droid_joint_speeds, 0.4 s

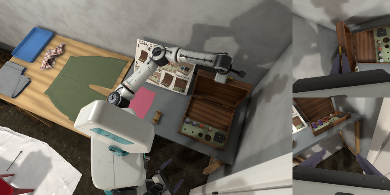R joints -34 40 -31 137 -4 -33 43, 300 -82 809, 65 51 -56, 36 -86 -37, 128. L joints 115 35 -94 70 81 -96 -2, 628 312 1166, 36 25 -90, -47 -79 -40, 8. Torso joints 377. Base. Camera 207 -227 2114, -1 46 -89, 99 -13 -8

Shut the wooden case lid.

[0.00, 0.00, 0.00, 0.00, 0.00, 0.00, 0.00, 0.00, 0.01, -0.10, 0.04, 0.33, 0.15, -0.15, 0.46, 0.96, 0.000, 0.000, 0.000, 0.000]
